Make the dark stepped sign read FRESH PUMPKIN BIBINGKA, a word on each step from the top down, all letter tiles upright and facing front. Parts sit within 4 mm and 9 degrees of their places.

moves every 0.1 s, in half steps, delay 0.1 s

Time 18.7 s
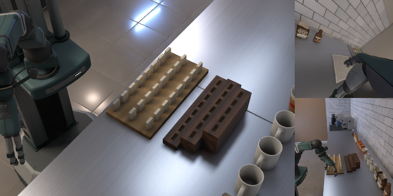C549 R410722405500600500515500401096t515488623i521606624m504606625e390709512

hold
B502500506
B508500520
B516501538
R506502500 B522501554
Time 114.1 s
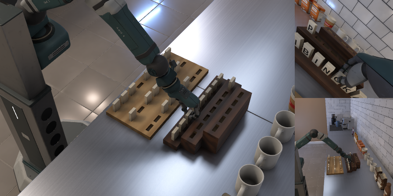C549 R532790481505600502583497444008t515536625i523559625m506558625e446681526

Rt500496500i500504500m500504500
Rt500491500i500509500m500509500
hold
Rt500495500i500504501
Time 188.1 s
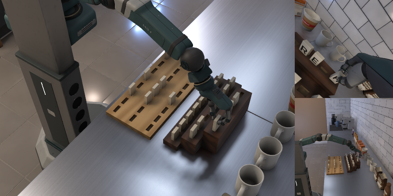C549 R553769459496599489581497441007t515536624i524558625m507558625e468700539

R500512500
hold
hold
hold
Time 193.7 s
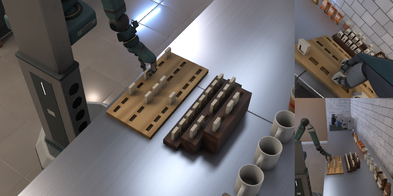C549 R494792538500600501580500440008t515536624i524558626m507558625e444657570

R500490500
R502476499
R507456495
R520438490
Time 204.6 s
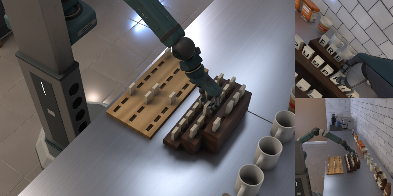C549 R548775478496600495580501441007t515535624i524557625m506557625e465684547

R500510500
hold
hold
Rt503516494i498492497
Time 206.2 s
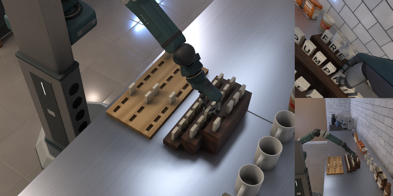C549 R549780477496600492582499443007t516535624i524558625m506557625e466687546

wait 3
R500504500t501508498i499496499m500496499
R500506500t499500500i500499500m500499500
Rt500498500i500502500m500502500
Rt500496500i500504500m500504500
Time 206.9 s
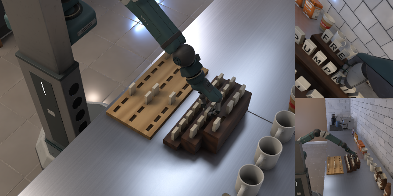C549 R549781477496600492582499443009t515534624i524558626m507558626e466688546

Rt500492500i500510500m500510500
Ri500508500m500509500
Rt500496500m500505500
R500496500m500503500
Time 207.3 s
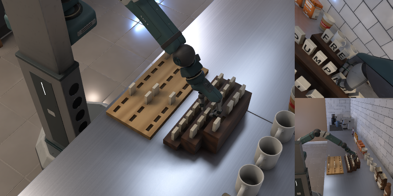C549 R549781477496600492582499443025t515527624i524567626m506565625e466688546

R500486500m500503500
R499470503m500502500
R493454505
R483448516m500499500
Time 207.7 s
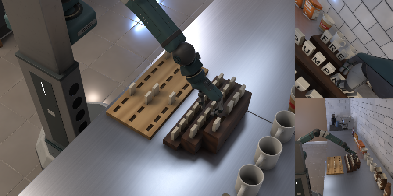C549 R548778477496600492582499443027t515526624i524568626m506568625e465686547

R464458532
R445472549
R429490560502502499500
R421506565
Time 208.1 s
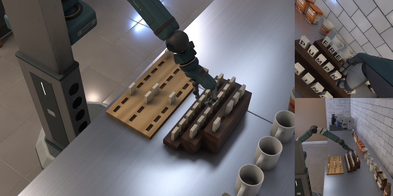C549 R541770484496600492582499443026t515526624i524568626m506567625e459675552

R422516567503502501500
R422524567
R424530566503502501500
R424534566
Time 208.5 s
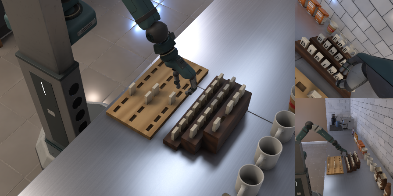C549 R523773499496600493581499442026t515526624i524568626m506567625e448662561

R425536564503502501500
R431536559
R441536551
R455534538
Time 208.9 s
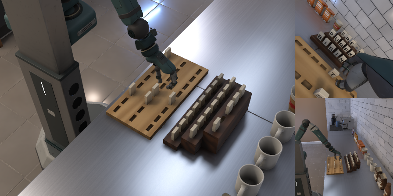C549 R508781512496600494581499441026t515526624i524568626m506567625e444658565

R473526524
R488518512
hold
hold
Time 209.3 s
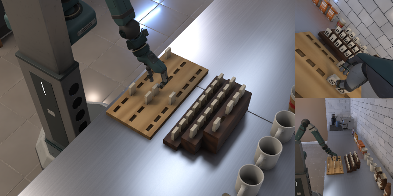C549 R502786517496600494581500441026t515526624i524568626m506567625e444658565

hold
hold
R500500500
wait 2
R500514500t500505500i500494500m500495500
R500528500
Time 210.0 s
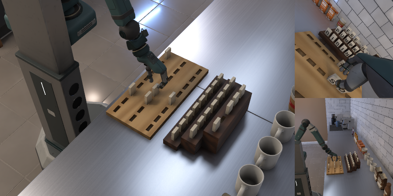C549 R502786517496600494581500441026t515527624i524567626m506567625e445659564

R500530500t500505500i500494500m500495500
R500524500t500504500i500494500m500495500
R500514500t500504500i500494500m500495500
R500506500t500504500i500494500m500495500
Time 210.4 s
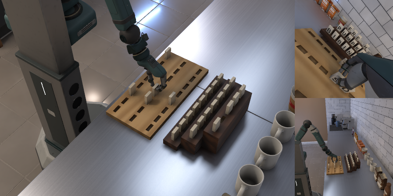C549 R502791517496600494581500441014t516532624i524561626m506561625e447661562

Rt499500500i499493500m500495500
Rt500503499i499497499m500499499
Rt501510497i498495498m500497498
Rt502517494i498494496m499496497
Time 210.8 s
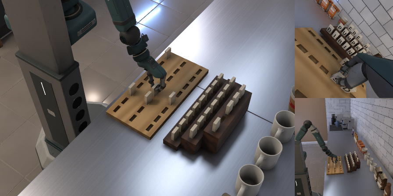C549 R502792517496600494581500441010t515532625i524556627m507557625e448662561

Rt502518494i498493496m499494497
Ri499491497
R500498500t501515495m500493497
R500488500
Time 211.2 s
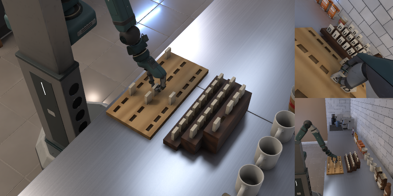C549 R502792517496600494581500441007t515535624i524557626m506557625e448662561

R502476499
R508456492
R521438483
R540432466
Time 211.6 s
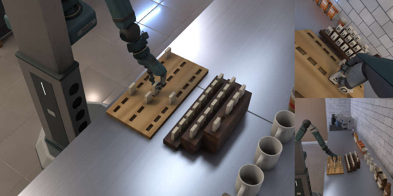C549 R503787516496600494581500441007t515535624i525556626m507557625e445659564

R557436450
R568446439
R573456437
R575462436
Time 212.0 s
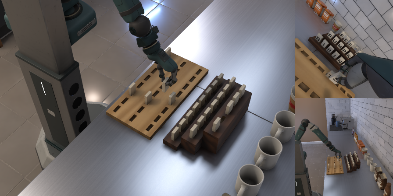C549 R514774507496600495581500441007t515535624i525556626m507557625e444658565

R576466434499502498500
R577472431
R577476431499500498500
R580482432
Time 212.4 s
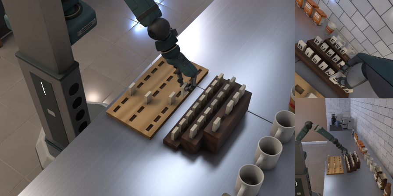C549 R530767493496600495580500440007t515535624i525556626m507557625e452665558

R580486432
R581490430t503515495i497491496
R579496430
R570506439
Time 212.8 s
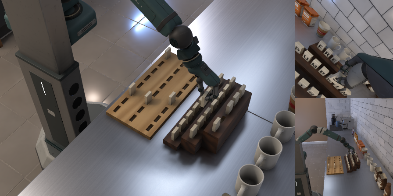C549 R547763478496600495580501441007t515535624i524556626m507557625e462679550

R557514450
R537520469
R518520486
R505516496
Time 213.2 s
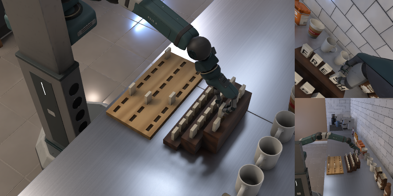C549 R560767468496600495580500441007t516535624i524556626m507557625e471700542

R499510498
R499506498499500498500
hold
hold
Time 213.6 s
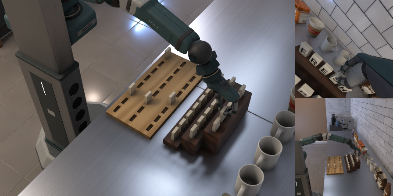C549 R560769467497600495580500441007t516535624i524556626m507557625e471701542

hold
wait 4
R500502500502502499500
R500506500
R500510500
